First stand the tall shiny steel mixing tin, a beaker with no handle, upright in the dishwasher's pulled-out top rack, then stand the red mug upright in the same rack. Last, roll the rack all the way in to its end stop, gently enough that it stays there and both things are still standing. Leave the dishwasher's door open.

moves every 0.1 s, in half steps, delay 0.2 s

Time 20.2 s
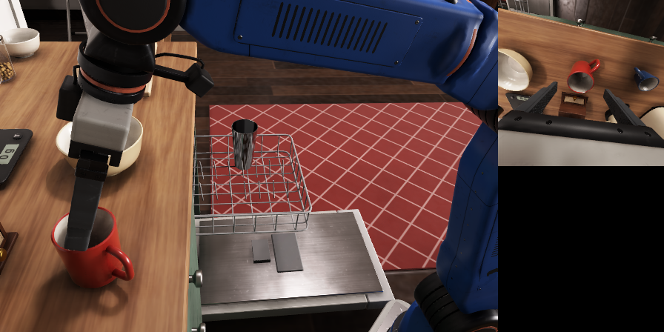C540 R453592337466594496513500401116

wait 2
R500504500
R496514499
R490532497
R483548496
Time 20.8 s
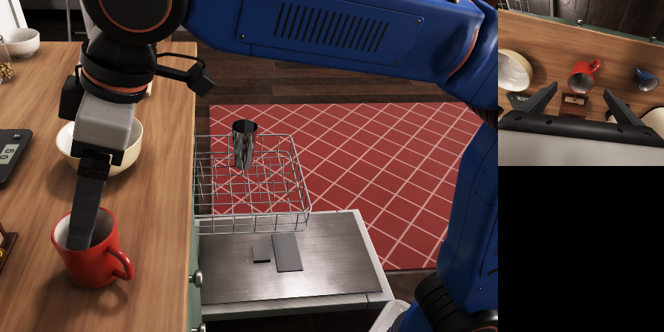C540 R453592338466594496513500401116

R479558497
R479560495
R483552496
R487540496
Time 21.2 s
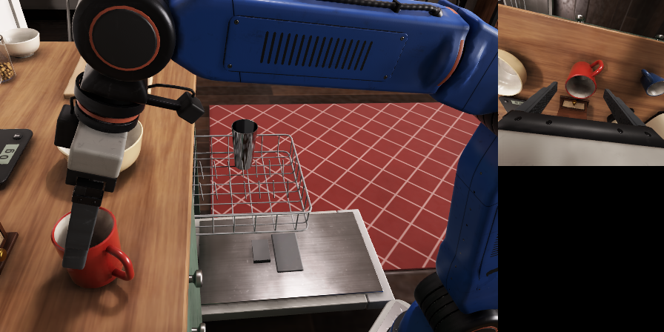C540 R450602337466594496513500401116

R492526497
R496514499
R500504500
hold
